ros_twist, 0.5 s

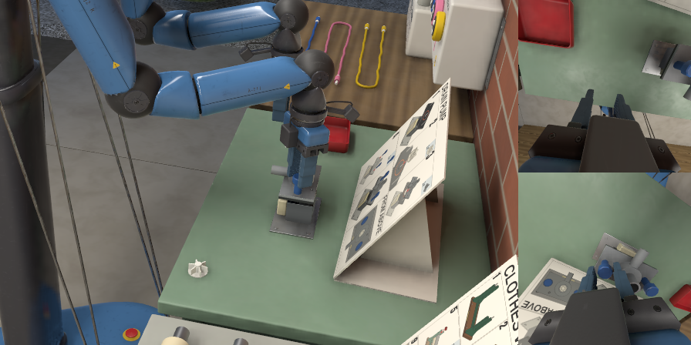R 496 -18 972, 0 0 -100, -60 80 0, 33. L 419 218 983, 0 0 -100, 0 -100 0, 40. Base. Camera 580 -1199 1717, -12 84 -53, 98 19 8

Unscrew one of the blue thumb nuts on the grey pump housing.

right_twist: {linear: {x: 0.000, y: 0.000, z: 0.000}, angular: {x: 0.00, y: 0.01, z: 0.31}}
right_gripper: {position: 0.017}
left_twist: {linear: {x: 0.000, y: 0.000, z: 0.000}, angular: {x: 0.00, y: 0.00, z: 0.00}}
left_gripper: {position: 0.040}
cmd_vel: {linear: {x: 0.000, y: 0.000}, angular: {z: 0.000}}
